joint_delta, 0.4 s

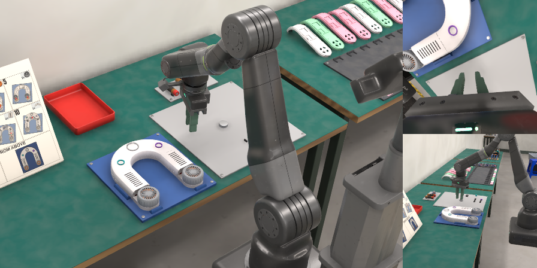R joints 3 34 89 1 57 -72, 531 -84 73, 0 1 -100, 93 -36 0, 24. Torso joints 355. Base. Camera -643 893 1259, 59 -51 -62, -62 -78 6

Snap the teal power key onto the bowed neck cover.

R642504494496501524500 B500500500
